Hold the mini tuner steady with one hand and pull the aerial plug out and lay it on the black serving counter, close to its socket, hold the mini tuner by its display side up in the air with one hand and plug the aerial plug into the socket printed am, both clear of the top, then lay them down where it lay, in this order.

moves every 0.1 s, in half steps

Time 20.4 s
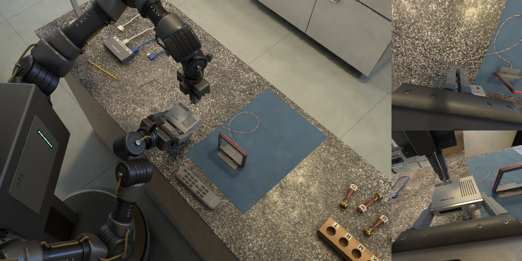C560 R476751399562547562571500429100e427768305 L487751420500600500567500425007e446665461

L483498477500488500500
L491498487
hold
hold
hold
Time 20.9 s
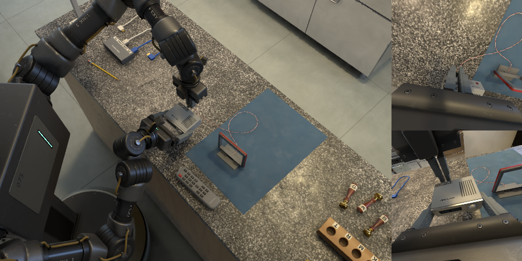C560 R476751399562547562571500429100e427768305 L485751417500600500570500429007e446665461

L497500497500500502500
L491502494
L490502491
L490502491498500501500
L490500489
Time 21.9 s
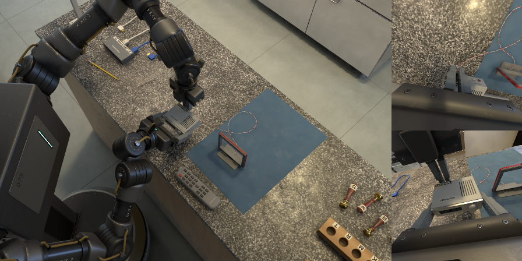C560 R475751398562548562571500430100e425769306 L482752414499600499571500430007e446665461

L484498482
L484500482
L487500484
hold
L496498493497502503500
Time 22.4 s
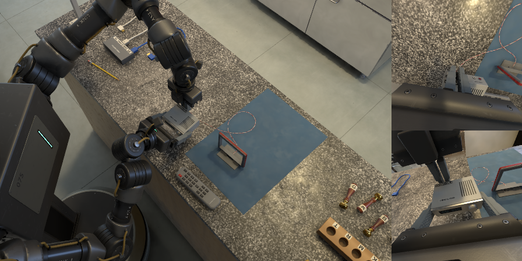C560 R475751398562548563572499430100e425769305 L481752413499600499571500429007e446665461

L502498500500500502500
L509496506500500500500
L512498509502500499500
hold
hold
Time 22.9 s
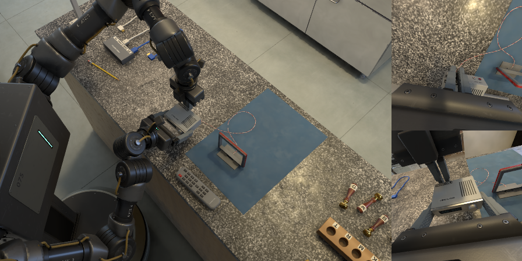C560 R476751399563547562570500429100e428767304 L483751414499600500570500429007e447665460

hold
L500498502500500498500
L498498500500500498515
hold
R499498498
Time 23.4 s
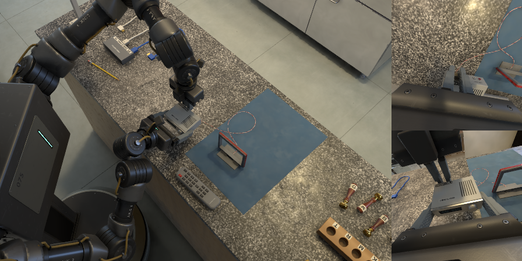C560 R476751399563547562571500429100e428768304 L482751414500600500571500429019e446665461

hold
L500496500500500500515
L501470502e488464491
L505444503500502498511e478444488
L504442499501512494500
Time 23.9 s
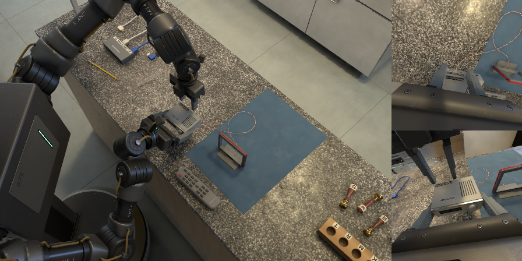C560 R476751399563547562571500429100e427767304 L483745415501600500570499428047e444660459

L499464496500522490507
L498484491500532484500
L498494491499538481508
L499496489500540482500
L497496487500540482508
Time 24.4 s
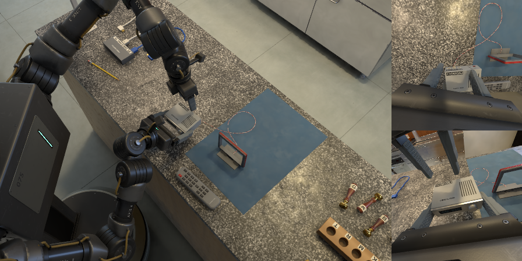C560 R476751399563547562571500429100e427768304 L483741413514599498546492412068e440657462

L498496485501540480500
L498496485499540479508
L497496489499538481500
L497496487499538481507e482504522
L497496487500538482500
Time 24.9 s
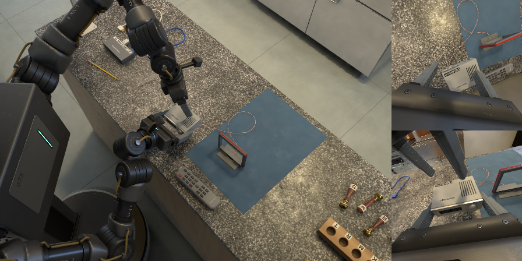C560 R476751399563547562571500429100e427768304 L482740409528596491514486402085e437658468

L498496485500540482500
L496498484500540482500
L496498484499540481503
L495498486499538479500
L495498486499538479500
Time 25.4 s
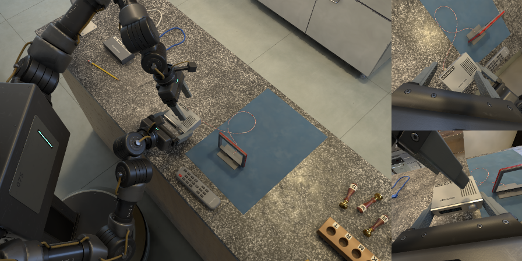C560 R476751399563547562571500429100e427767304 L482740406538590480479487403088e433662474

L494498484500540482500
L494498484500540482504e481522528
L494498484499540481500e479524528
L493500486499538481500
L493500486499538481500
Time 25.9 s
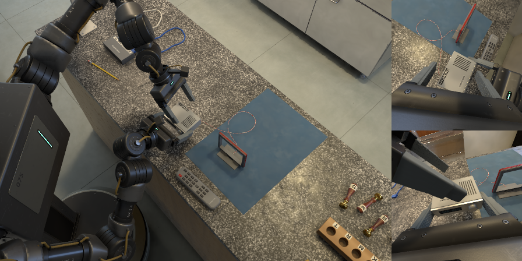C560 R476751399563547562571500429100e427767304 L480740402543584466447493415092e428668481

L494500484500538482500
L495508486500534484500
L497520489499526487503
L497538495500514492500
L499550498
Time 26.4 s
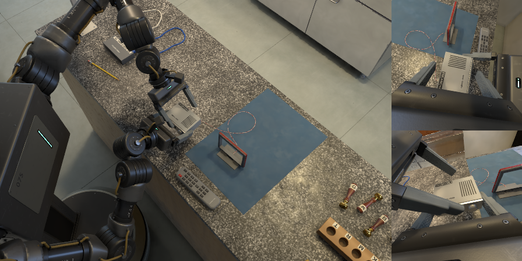C560 R476751399563547562571500429100e428767304 L479745400544579457430500429095e426676486

L498548500
L498538500
L498520500
hold
hold
hold
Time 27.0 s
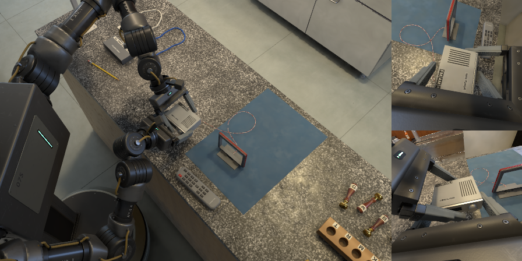C560 R476751399563547562571500429100e428767304 L479751400544579457430500429095e427680486

hold
L500498498500500500460
L500498500500500500460
L500498500500500500460
L500500500500500500460
L500500500500500500490
L500500500500500500490
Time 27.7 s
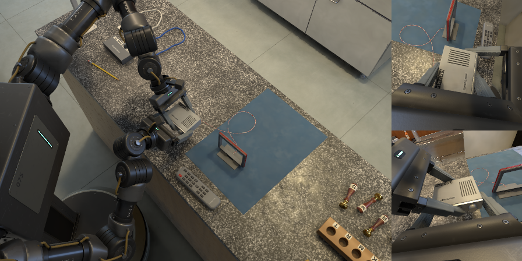C560 R476751399563547562571500429100e428767304 L479751400544579457430500429075e427680486

L500500500500500500490
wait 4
R498498500500500500510
hold
hold
hold
Re512492493
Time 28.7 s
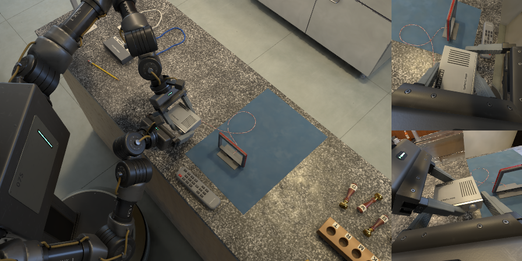C560 R476751399563547562571500429110e427767304 L479751400544579457430500429075e427681486

Re531476483
Re548460475
Re556448473
Re558442473
Re556436475
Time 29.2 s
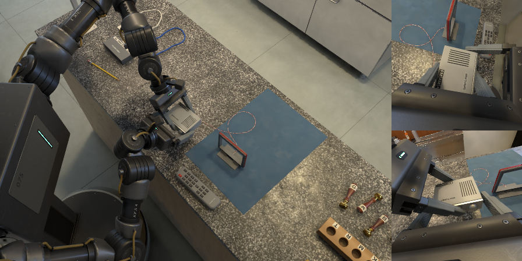C560 R476751399563547562570500429110e438758299 L479751400544579457430500429075e427681486

Re555428477
Re555420479
Re554412483
Re549406485
Re544400490
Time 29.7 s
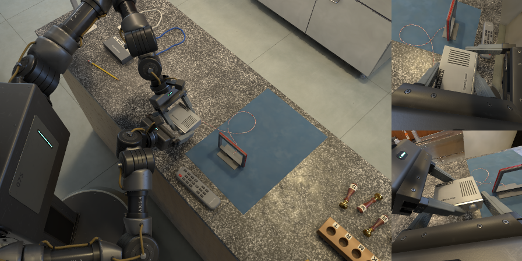C560 R476751399563547562570500429110e451738294 L479751400544579457430500429075e427681486

Re538396495
Re530392503 L498498500
Re525388508
R496498499e519388513
R480486481e511412505
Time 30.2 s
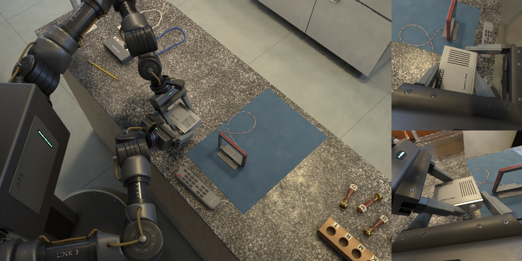C560 R476751399563547562570500429110e458712294 L479751400544579457430500429075e427681486

R461470459 L502498500
R460458438 L529502517500496500500e495498505
R473454427 L564506539500492500500
R489452421e504438451 L591512558500488500500
R499454421e504434443 L597514564500486500500
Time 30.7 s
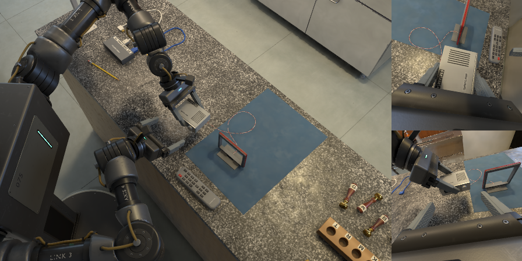C560 R469742385563547563571500429110e459700288 L489753406545579459433500426075e427682486

R502466443e501450455 L598514562500486500500
R499484471e501478480 L597512557500486498500
L597510547500486498500
L597512539500486498500
L597510522500486500500
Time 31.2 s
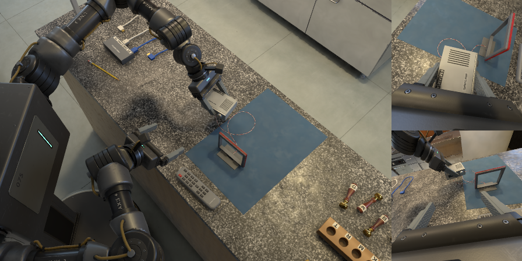C560 R469738378563547562571500429110e459693282 L513756419550579464441500419075e433684483

L600508504500486500500
L599504484500486498500e566496436
L600504469500484498500
L599504459500484498500
L599502449500484500500
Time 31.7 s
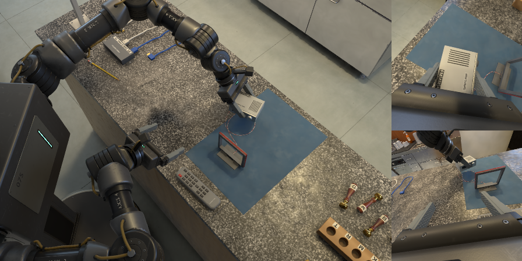C560 R469738378563547562571500429110e459693282 L537758416553579470451500413075e448684467

L599502442500486498500
L599502440500484498500
L599502442500484498500
L599504442500484500500
L582514453500488498500
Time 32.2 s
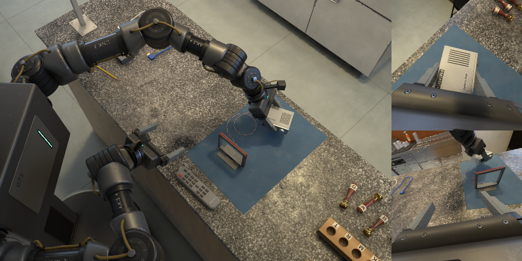C560 R469738378563547562571500429110e459693283 L561759403556579477462499407075e464690439

L559528461500490498500
L532540479
L513546491
L502542499
L500532500
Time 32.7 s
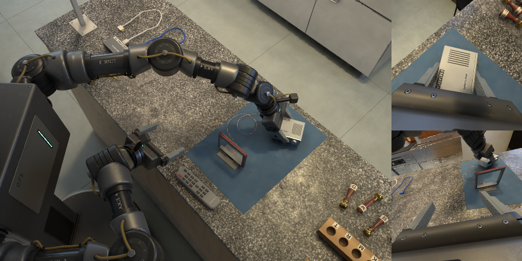C560 R469738378563547562571500429110e459693282 L569769398558579479467500406075e468700424

L500516498
hold
hold
L498502500
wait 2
L498502500500500500535
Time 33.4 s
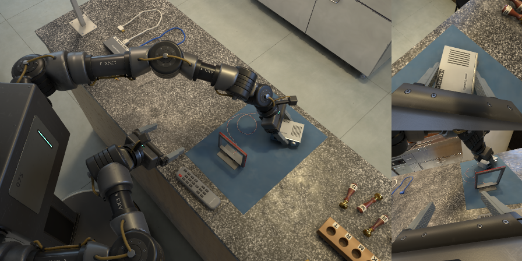C560 R469738378563547562571500429110e459693282 L569771398558579480466500406075e468701423

hold
hold
hold
L500498500
hold
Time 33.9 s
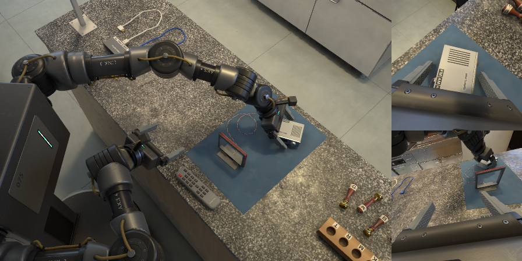C560 R469738378563547562571500429110e459693282 L569771398558579480466500406110e468701424

L496488501
L484466506
L470440511
L459422515
L455414516
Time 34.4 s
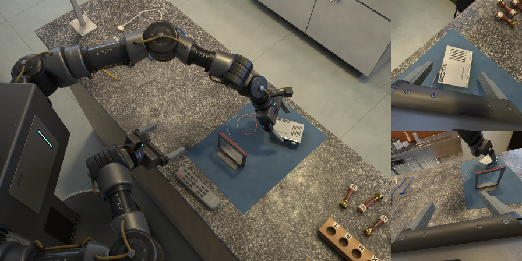C560 R469738378563547562571500429110e459693282 L563759400558579480467501406110e466692433

L453408515e470424561
L451404516e467424556
L449402516e465428551
L455416515e467442541
L473448510
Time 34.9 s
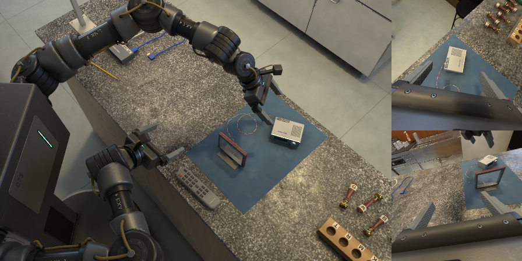C560 R469737378563547562571500429110e459693282 L552738404559578480466501406110e458676447

L489482503500500502500
L500500500
hold
hold
hold
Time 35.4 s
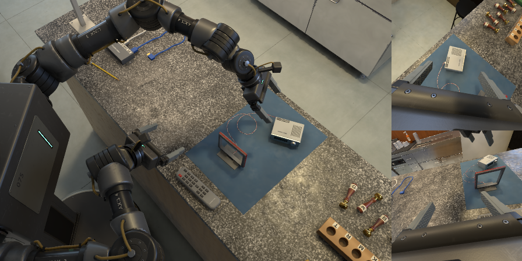C560 R469738378563547562571500429110e459693282 L552737404558579480467500406110e457674448

hold
hold
hold
hold
hold
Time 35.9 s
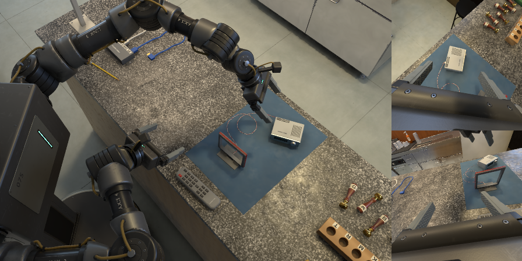C560 R469738378563547562571500429110e459693282 L552737404558579480467500406110e457674448

hold
hold
hold
hold
hold
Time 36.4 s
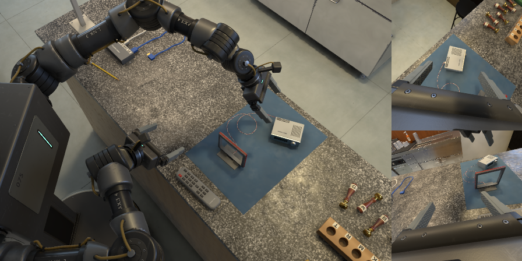C560 R469738378563547562571500429110e459693282 L552737404558579480467500406110e457674448

done
